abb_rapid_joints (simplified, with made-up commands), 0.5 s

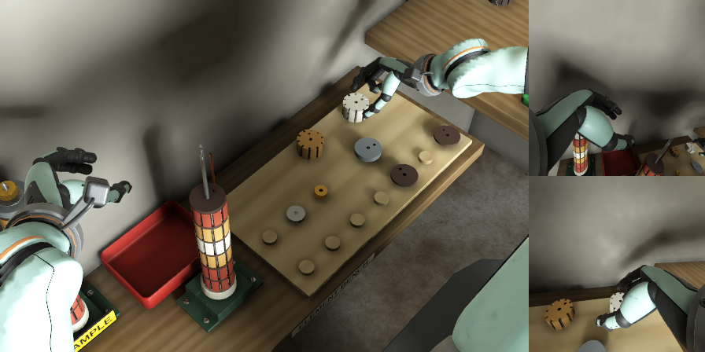R joints 13 58 -29 98 34 -33 100, 512 -329 83, 34 55 -76, 85 -52 0, 35, tips 13 7 105, 12 72 105, 5 37 62. L joints 27 45 4 126 91 -86 91, 469 180 380, 8 -81 -58, -100 -9 -1, 40, tips 13 -13 104, 18 -65 105, 4 -66 105. Torso joints 267. Base. Camera 32 378 949, 44 -43 -79, -71 -70 -2
T_ROB_R: MoveAbsJ [13.2,57.6,-29.2,97.5,33.7,-33.1,99.8], v10, fine, tool0;
T_ROB_R: g_MoveTo 34.8;
T_ROB_R: Set_thumb [13.2,6.9,104.9];
T_ROB_R: Set_index [12.4,71.9,105.4];
T_ROB_R: Set_middle [5.4,36.5,62.5];
T_ROB_L: MoveAbsJ [27.4,44.5,4.3,126.2,91.1,-85.5,90.7], v10, fine, tool0;
T_ROB_L: g_MoveTo 39.7;
T_ROB_L: Set_thumb [12.8,-13.2,104.4];
T_ROB_L: Set_index [17.7,-65.0,105.1];
T_ROB_L: Set_middle [3.5,-66.0,104.8];
Set_torso [266.6];
Set_base [0.0,0.0,0.0];

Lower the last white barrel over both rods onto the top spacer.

T_ROB_R: MoveAbsJ [13.9,58.0,-30.3,88.2,34.0,-24.9,96.4], v150, fine, tool0;
T_ROB_R: g_MoveTo 35.1;
T_ROB_R: Set_thumb [13.6,6.6,104.9];
T_ROB_R: Set_middle [5.4,36.6,61.9];
T_ROB_L: g_MoveTo 40.2;
T_ROB_L: Set_thumb [12.3,-12.6,103.9];
T_ROB_L: Set_index [17.7,-65.3,105.1];
T_ROB_L: Set_middle [3.5,-66.2,104.8];
Set_base [-0.1,0.1,0.0];
